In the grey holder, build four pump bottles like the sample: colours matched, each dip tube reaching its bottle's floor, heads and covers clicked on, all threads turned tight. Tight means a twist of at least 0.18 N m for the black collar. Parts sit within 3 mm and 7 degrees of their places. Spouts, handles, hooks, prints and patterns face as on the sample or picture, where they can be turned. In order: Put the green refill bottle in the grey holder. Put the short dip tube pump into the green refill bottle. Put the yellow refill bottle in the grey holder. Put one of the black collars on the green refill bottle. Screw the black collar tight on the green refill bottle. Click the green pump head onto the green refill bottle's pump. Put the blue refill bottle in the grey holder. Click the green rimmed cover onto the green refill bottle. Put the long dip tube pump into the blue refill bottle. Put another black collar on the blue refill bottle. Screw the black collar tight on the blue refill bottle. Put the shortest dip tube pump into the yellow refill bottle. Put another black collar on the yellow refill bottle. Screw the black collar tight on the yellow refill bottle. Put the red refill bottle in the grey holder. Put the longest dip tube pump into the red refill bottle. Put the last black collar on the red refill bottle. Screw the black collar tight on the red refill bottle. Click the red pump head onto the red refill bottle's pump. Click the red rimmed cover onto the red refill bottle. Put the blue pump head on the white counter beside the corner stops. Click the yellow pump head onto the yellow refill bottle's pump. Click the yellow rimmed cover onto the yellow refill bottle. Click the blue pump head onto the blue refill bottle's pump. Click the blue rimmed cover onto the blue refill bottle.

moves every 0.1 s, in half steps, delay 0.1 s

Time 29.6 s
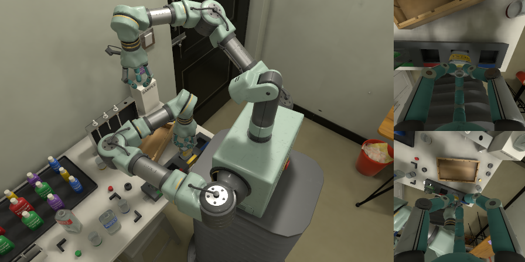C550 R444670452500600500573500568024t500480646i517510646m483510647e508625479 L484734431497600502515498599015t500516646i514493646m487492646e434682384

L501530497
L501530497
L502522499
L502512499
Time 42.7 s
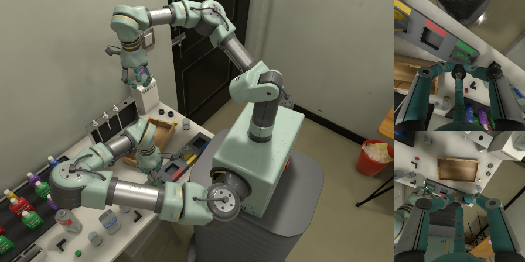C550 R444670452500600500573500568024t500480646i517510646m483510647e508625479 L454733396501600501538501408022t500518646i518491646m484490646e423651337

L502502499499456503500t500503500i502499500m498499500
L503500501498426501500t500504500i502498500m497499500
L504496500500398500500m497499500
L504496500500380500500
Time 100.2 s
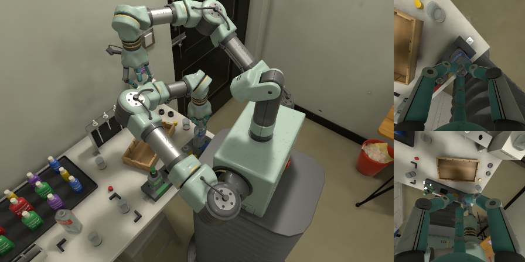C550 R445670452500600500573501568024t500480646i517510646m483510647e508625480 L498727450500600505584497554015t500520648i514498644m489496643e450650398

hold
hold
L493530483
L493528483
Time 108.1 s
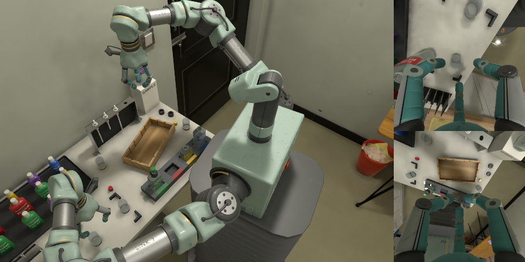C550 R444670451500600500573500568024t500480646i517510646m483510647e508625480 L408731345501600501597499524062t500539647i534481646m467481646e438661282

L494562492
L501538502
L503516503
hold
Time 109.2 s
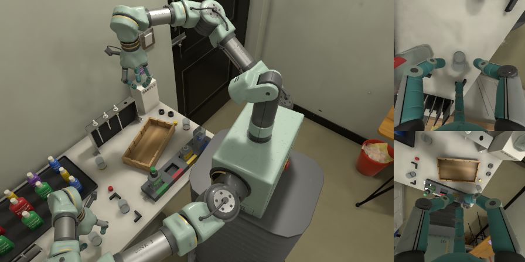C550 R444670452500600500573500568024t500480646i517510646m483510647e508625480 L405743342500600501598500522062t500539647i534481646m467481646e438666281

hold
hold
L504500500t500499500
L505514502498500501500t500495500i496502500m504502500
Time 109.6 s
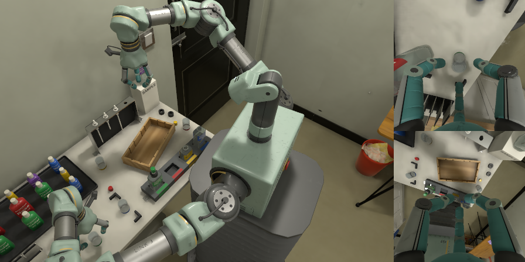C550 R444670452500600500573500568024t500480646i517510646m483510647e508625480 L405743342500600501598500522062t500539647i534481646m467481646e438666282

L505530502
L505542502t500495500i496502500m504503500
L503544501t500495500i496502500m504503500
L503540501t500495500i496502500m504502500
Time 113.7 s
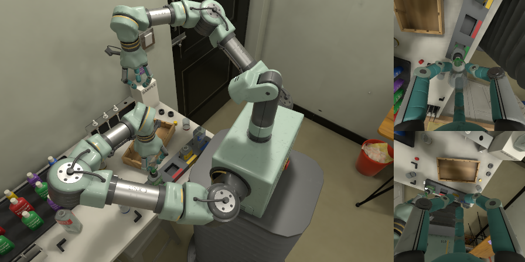C550 R444670452500600500573500568024t500480646i517510646m483510647e508625480 L456717397500600500598500522029t500520646i520488646m480488646e425646335

hold
hold
L502498499
hold
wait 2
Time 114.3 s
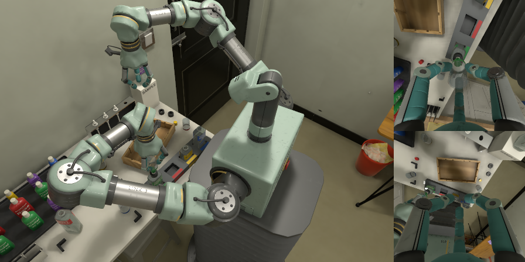C550 R444670452500600500573500568024t500480646i517510646m483510647e508625480 L456717397500600500598500522029t500520646i520488646m480488646e425646335

hold
L504498498
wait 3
L502498499
hold
hold
L500506500496500502500
L498514501496500500500
L499526503496500500500
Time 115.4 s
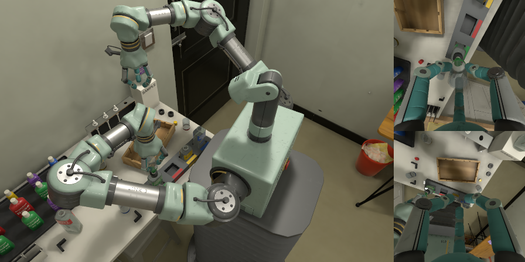C550 R444670452500600500573500568024t500480646i517510646m483510647e508625480 L455717396500600500598500522029t500520646i520488646m480488646e425646335

L501532502e494518511
L503534501e496514510
L504530498e495516509
L504522498
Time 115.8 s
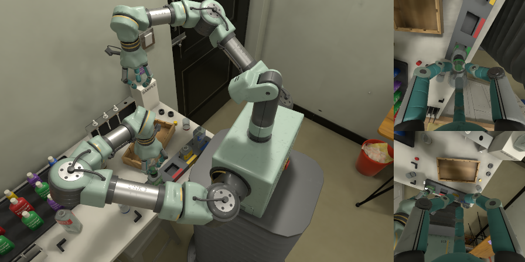C550 R444670452500600500573500568024t500480646i517510646m483510647e508625480 L455722397500600497598500522029t500520646i521488646m480488646e424648337

L504516498
L502512499
L502512499
hold
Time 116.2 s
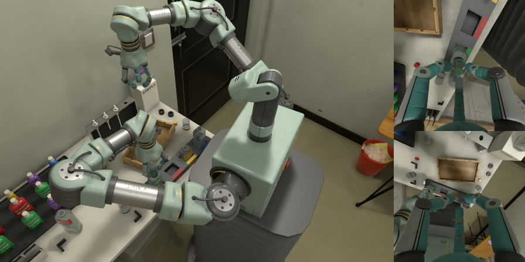C550 R444670452500600500573500568024t500480646i517510646m483510647e508624480 L455726397500600498598500522029t500520646i520488646m480488646e423650338

hold
hold
hold
hold
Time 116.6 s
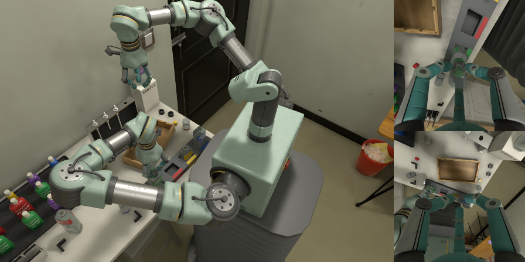C550 R444670452500600500573500568024t500480646i517510646m483510647e508625480 L455728396500600498598500522029t500521646i520488646m480488646e423651338

L504506500t500482491i476513487m524515486
L504516500t500475486i468517479m531519478
L502526499t500474485i468518478m532519477
L502528499
L502528499
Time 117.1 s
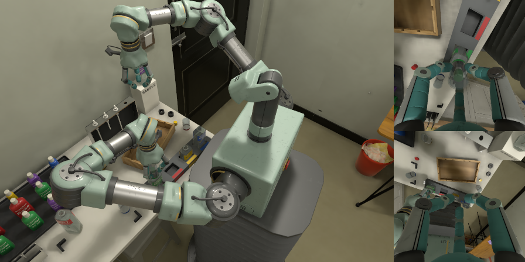C550 R444670452500600500573500568024t500480646i517510646m483510647e508624480 L455731397500600498598500522028t500520645i519488645m480489646e423653339

L504528498
L502532499
L501534497
L501534497
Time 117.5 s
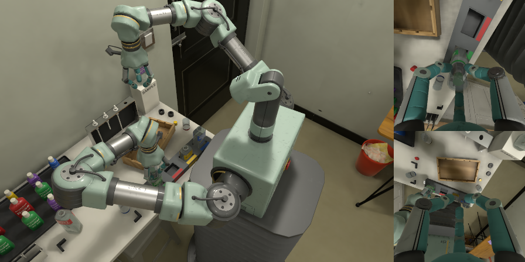C550 R445670452500600500573500568024t500480646i517510646m483510647e508624480 L455732397499600498598501522027t500519644i519487644m480488645e422655339

hold
hold
hold
hold
L500514496
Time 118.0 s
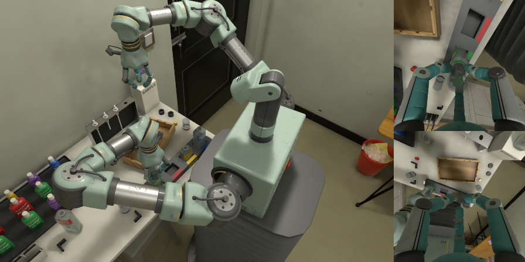C550 R445670452500600500573500568024t500480646i517510646m483510647e508625480 L455733397499600498598501522027t500518644i519487644m480488644e422655339

L500498496
L501496497
hold
hold
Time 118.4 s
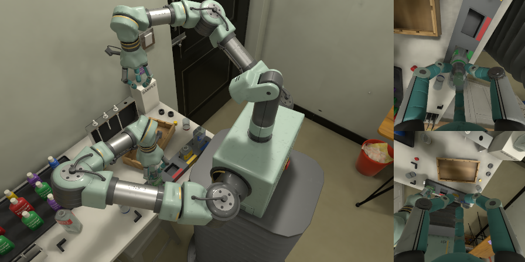C550 R444671452500600500573500568024t500480646i517510646m483510647e508625479 L455732397500600498598500522028t500519645i519487644m480489645e422654339

hold
L503498497t500487494i483511492m518510492
L501492497t500500499i499500500m501500500
L501474497t500501500i501499500m499500500
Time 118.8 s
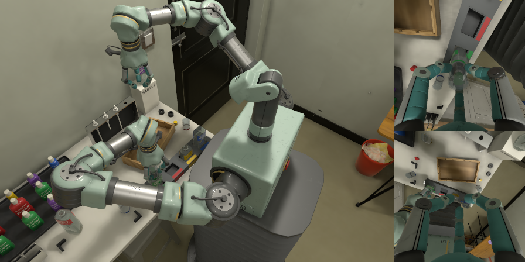C550 R444670452500600500573500568024t500480646i517510646m483510647e508624480 L455732397500600498598500522028t500519645i519487644m479488645e422654339

L502452499t500502500i502499500m498499500
L503430501t500503500i502499500m498499500
L504420500t500507500i504498500m496498500
L504420500t500508501i505498501m496497500
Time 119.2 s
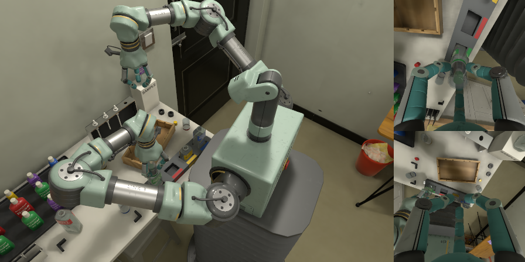C550 R444670452500600500573500568024t500480646i517510646m483510647e508624480 L455724397500600498598500522035t500523645i522486645m477487646e424650338

L504430498i504499501
L502454499i503500501m498499501
L502476499
Lt500501501
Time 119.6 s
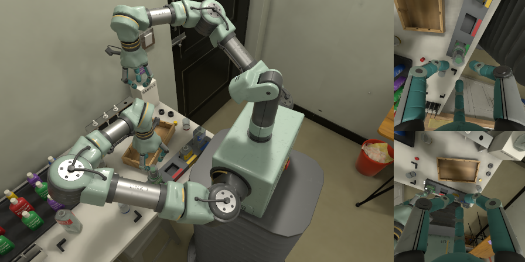C550 R444670452500600500573500568024t500480646i517510646m483510647e508624480 L455713397500600498598501522045t500530646i526484646m473485646e426642335

hold
hold
B500499499
B500496489
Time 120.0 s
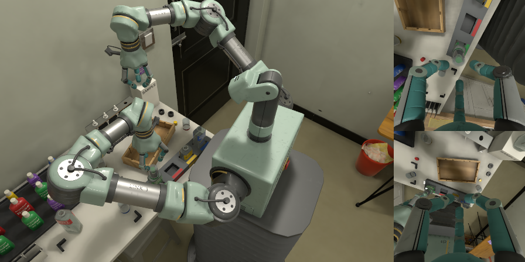C550 R444670452500600500573500568024t500480646i517510646m483510647e508625480 L455712397500600498598500522046t500531647i527485646m472485647e426642335

B499489471
B498482453
B497479446
B498480450
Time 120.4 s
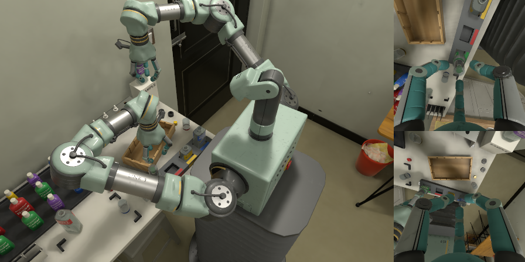C550 R451670460500600500577499563024t500480646i517510646m483510647e518624485 L458713405500600498599500515046t500531647i527485646m472485647e426642347

B498486465
hold
hold
hold
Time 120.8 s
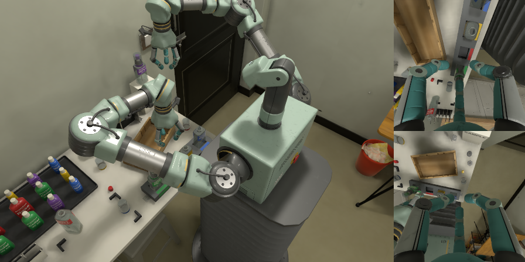C550 R467670479499600499584501555024t500480646i517510646m483510647e533624492 L468712422499600497600501505046t500531647i527485646m473485647e427642364

hold
hold
hold
hold
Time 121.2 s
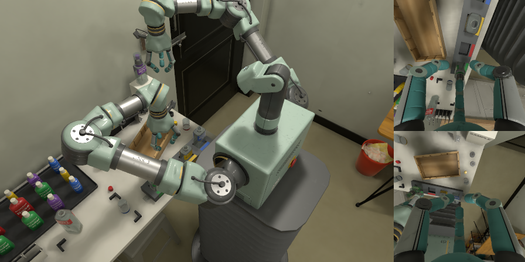C550 R463670474500600500583500555024t500480646i517510646m483510647e532625492 L465713418500600498600500505046t500531647i527485646m473485647e427642363

hold
hold
hold
hold
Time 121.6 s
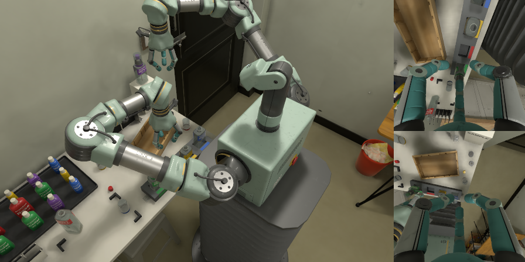C550 R465670476500600499583501555024t500480646i517510646m483510647e532625492 L466712420500600497600501505046t500531647i527485646m473485647e427642364

hold
R504512509500498500500t500494500i505503500m495503500 L490482506500498500500t500499500m501500500
R503530518500496500500t500487500i512507500m488506500 L471466514500496500500t500491497i491505497m510505497
R501562530500494500500m489506500 L439458525500492500500t500497500i498501501m503501500
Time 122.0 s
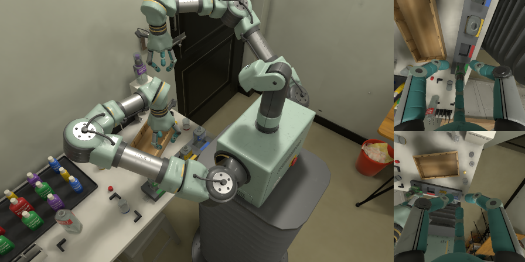C550 R464671476500600500583500556029t500477646i519511646m481512647e532625492 L464711419500600498600500506046t500531647i527485646m473485647e427642363

R499586533500490500500t500492500 L412462534500490500500t500491497i491506497m510506496
R498606538500488500500 L393470540501488502500t500484494i481511491m519511491
R498614538500484500500 L386476543501486502500t500502501i502499501m498499501
R500618537500484500500 L386484543503486501500t500508503m492495504
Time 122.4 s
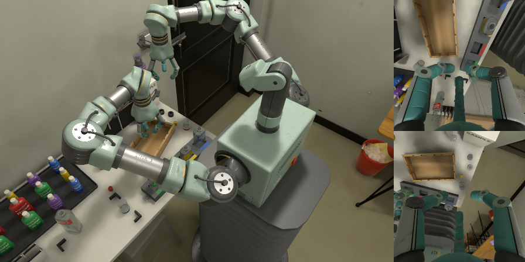C550 R463687482500600500580500560051t500467647i529517646m471517647e532633498 L449705425500600498599500512014t500517642i513493641m488493641e428640360

R499618535501482502500 L388488542503484501500
R501618534501482502500 L388494542503484501500
R500618532501480502500 L388496542501482502500
R500620532500482500500 L386500543501482502500
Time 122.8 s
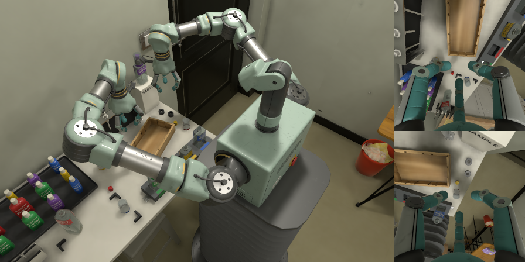C550 R463708488500600500573500569051t500467647i529517646m471517647e531645505 L428704433501600499598499522039t500528647i524487646m477486647e428640362

R498620531500482500500 L387504545501482502500
R498620531500484500500 L387510545501484502500
R499618529500484500500 L388514542503484501500
R501614523501488502500 L395522539503488503500
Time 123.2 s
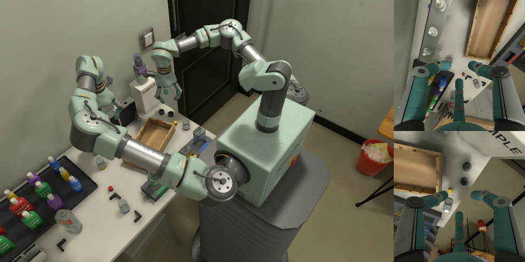C550 R462730494500600500565500576051t500467647i529517646m471517647e530658509 L407705441501600499595499532039t500528647i524486647m476486647e428643372

R502608516501492502500 L406528535503488503500
R503588507 L431536526
R503566503 L457536516501494502500
R502536499 L482526508
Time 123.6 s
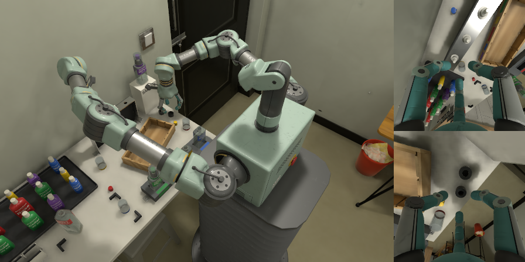C550 R462748497500600500561500579051t500467647i529517646m471517647e530671510 L391711448501600500593499538039t500528647i524486647m476486647e431651387

L496512500
hold
hold
hold
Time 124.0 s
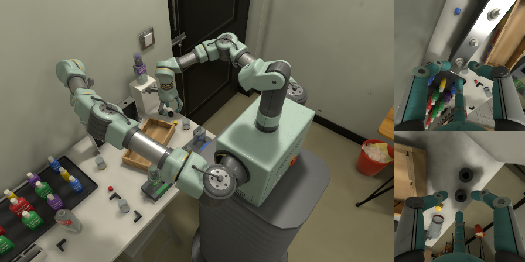C550 R462752497500600500561500579051t500467647i529517646m471517647e529674510 L389713448500600500592500539039t500528647i524486647m476486647e432655391

R502498499
hold
hold
hold
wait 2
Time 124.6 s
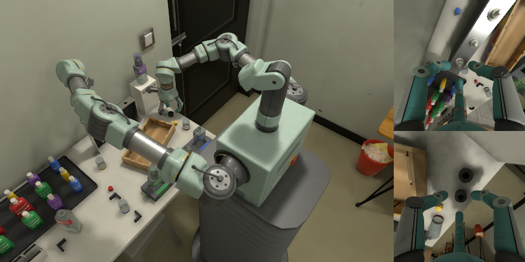C550 R462752497500600500561500579051t500467647i529517646m471517647e529674510 L389713448500600500592500539039t500528647i524486647m476486647e432655391

L507496495
R504496500
L507498495
L507498495
hold
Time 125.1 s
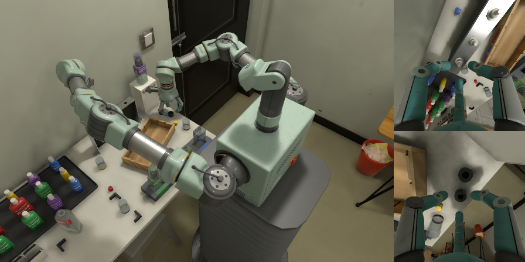C550 R462752497500600500561500579051t500467647i529517646m471517647e529674510 L390713448500600500592500539039t500528647i524486647m476486647e432655390

hold
hold
L504512500t500495500i496502500m504503500
L506528504
L508540503t500495500i496502500m505503500
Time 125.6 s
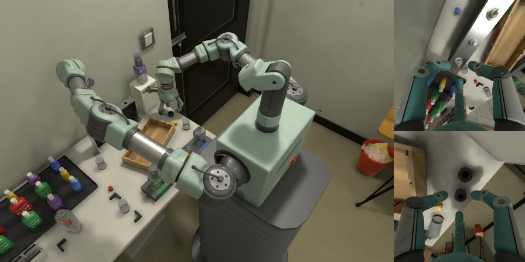C550 R462752497500600500561500579051t500467647i529517646m471517647e529674510 L390713448500600500592500539038t500527647i524487647m477486647e431655390

L507538501t500495500i496502500m505503500
L506524498t500495500i496502500m505503500
L505512496t500495500i496503500m505503500
Lt500495500i496503500m505503500
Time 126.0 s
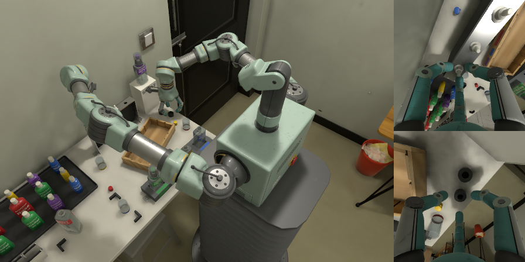C550 R462752497500600500561500579051t500467647i529517646m471517647e529674510 L390720449500600500592500539025t500520647i519489647m482490647e431659390

L505498496t500495500i496503500m505503500
Lt500495500i495502500m505503500
Lt500495500i495502500m505503500
Lt500495500i495502500m505503500
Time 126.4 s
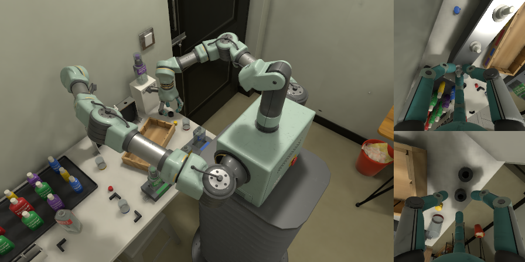C550 R462752497500600500561500579051t500467647i529517646m471517647e529674510 L390720449500600500592500539013t500514647i514492647m488493647e431659390

Lt500499499i498501499m502501499
L504502498t500494497i492505495m509505495
Lt500490494i486508491m514508491
Lt500487493i483510490m517509489
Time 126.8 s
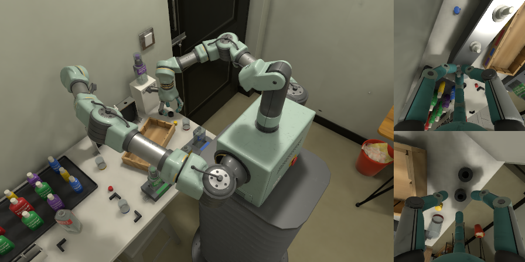C550 R462752497500600500561500579051t500467647i529517646m471517647e529674510 L390720449500600500592500539010t500512647i512493647m490494647e431659390

Li484509490
hold
Lm515509490
L505488496
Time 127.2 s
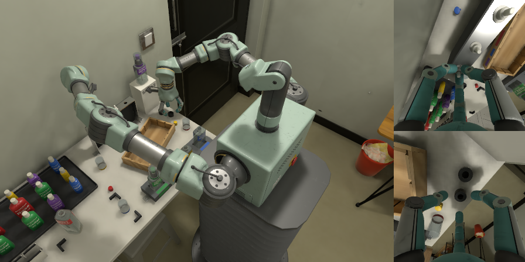C550 R462752497500600500561500579051t500467647i529517646m471517647e529674510 L390720449500600500592500539008t500511646i512494646m491495646e431659391

L505466496
L505432496502500504500
L508398494502500506500
L517380489508500510500
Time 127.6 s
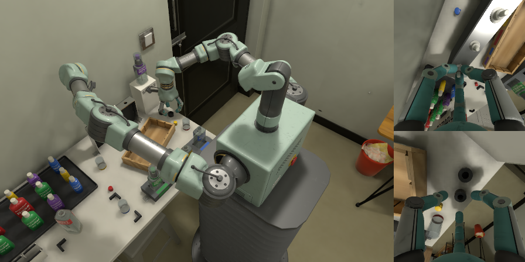C550 R462752497500600500561500579051t500467647i529517646m471517647e529674510 L390718449500600500592500539008t500511646i512494646m491495646e431656391

L527376480512500514500
L531390474516500517500
L530410473514500518500
L530430479510500513500
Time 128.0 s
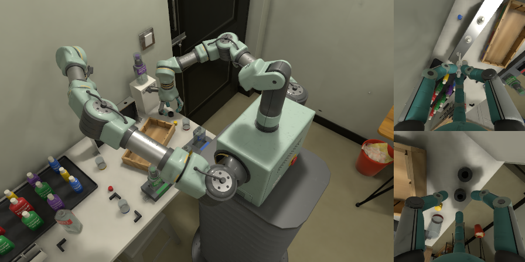C550 R462752497500600500561500579051t500467647i529517646m471517647e529674510 L393695447492599506592505539008t500511646i512494646m491495646e432642381

L533444491
L551452498500500500500
L581462503498500496500
L612470503498500494500
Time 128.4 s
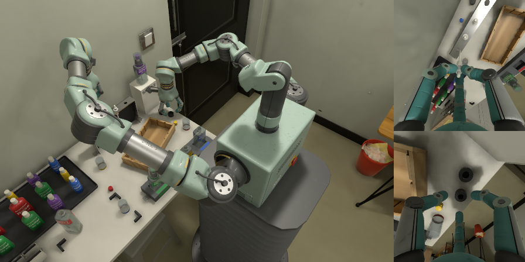C550 R462752497500600500561500579051t500467647i529517646m471517647e529674510 L397686445486598511592509539008t500511646i512494646m491495646e433635373

L628478501496500495500
L634484499496500495500
L634488501496500495500
L633494501496500495500
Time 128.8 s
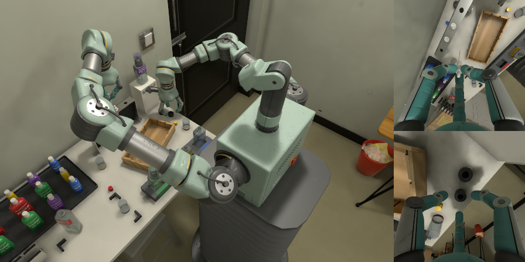C550 R462752497500600500561500579051t500467647i529517646m471517647e529674510 L418681446489599509592507539008t500511646i512494646m491495646e435629370

L632496504495500493500
L633500503495500493500
L633502503495500493500
L633504501495500493500
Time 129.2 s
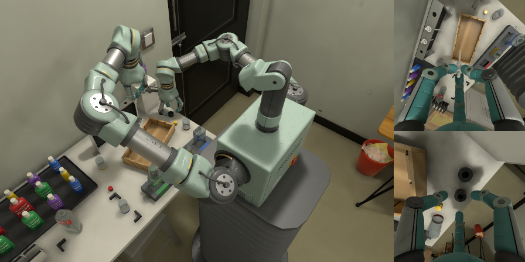C550 R462752497500600500561500579051t500467647i529517646m471517647e529674510 L441680446492599506592505539008t500511646i512494646m491495646e438626372

L633508501495500493500
L633510501495500493500
L633514501495500493500
L631518502497500493500
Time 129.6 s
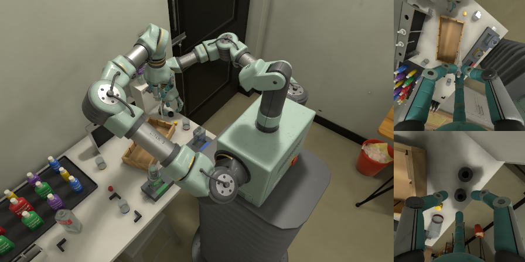C550 R462752497500600500561500579051t500467647i529517646m471517647e529674510 L465682447495600503592504539008t500511646i512494646m491495646e442624379

L628524501497500493500
L620530502498500494500
L606536499
L580540499498500496500
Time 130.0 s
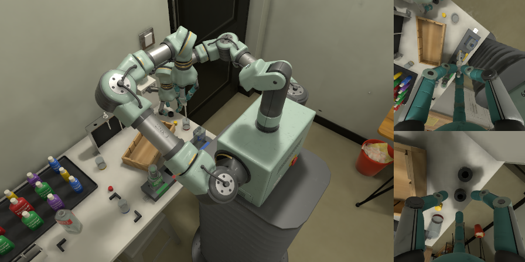C550 R462752497500600500561500579051t500467647i529517646m471517647e529674510 L485685447498600501592501539008t500511646i512494646m491495646e447625390

L547540498
L521532498
hold
hold
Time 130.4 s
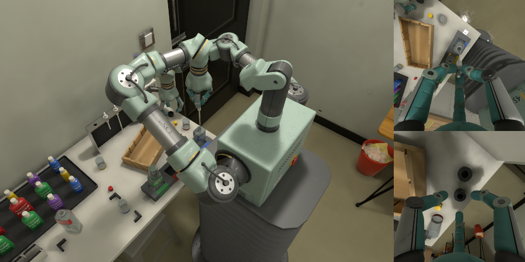C550 R462752498500600500561500579051t500467647i529517646m471517647e529674510 L498693448500600500592500539007t500511646i512494646m491495646e450628398

hold
hold
hold
hold
hold
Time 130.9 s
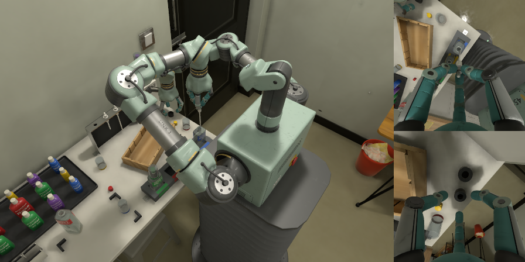C550 R462752497500600500561500579051t500467647i529517646m471517647e529674510 L498694448500600500592500539007t500511646i512494646m491495646e450629398

hold
L498498496
L497498497
hold
L498498496
hold
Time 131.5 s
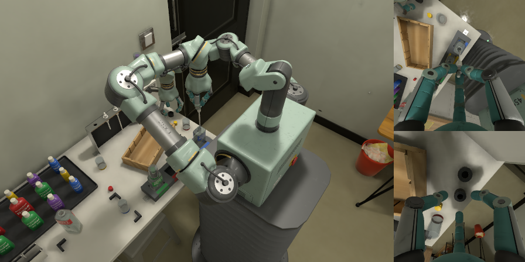C550 R462752497500600500561500579051t500467647i529517646m471517647e529674510 L498694448500600500592500539007t500511646i512494646m491495646e449629398

hold
R500512500t500505500i496498500m505497500 L504500498500500504500
R500528500500498500500 L504504498499500507500
R500538500t500505500i496498500 L504508498
R502534499t500505500i496498500m505497500 L502510499
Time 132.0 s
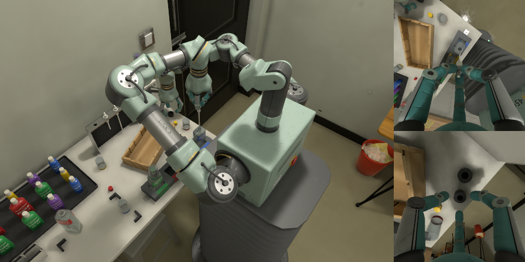C550 R462754498500600500561500579045t500470647i527516646m474515647e529675510 L498694448498600500592502539007t500511646i512494646m491495646e450628398

R502520499t500505500i496498500m505497500 L501516497
R501508497t500505500i496498500 L501526497
Rt500505500i496497500m505497500 L500544496
Rt500505500i496497500m505497500 L500560496t501488493i483508490
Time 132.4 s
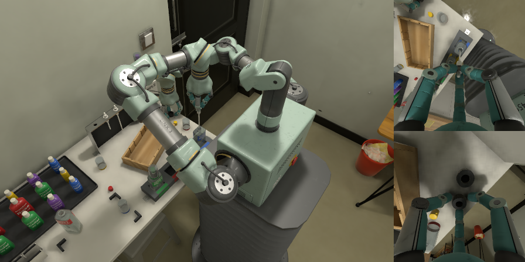C550 R462759498500600500560500580035t500475646i523514646m479512647e529678510 L498697448497600499592503539007t500511646i512494646m491495646e450629400

Rt500505500i496497500m505497500 L501570497
Rt500505500i496498500m505497500 L501572497
Rt500502499i497499499m503498498 L501574497
Rt500506497i491495496m509495495 L501572497
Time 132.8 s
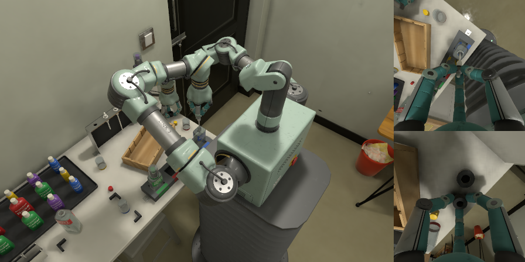C550 R462759498500600500560500580025t500480647i520511647m483510647e529678510 L498709448497600499592503539007t500511646i512493646m491495646e448636403

Rt500511494i485491492m515491491 L501562497
Rt500513494i484490491m517491491 L501550497
L500538496
Ri485491492 L502534495
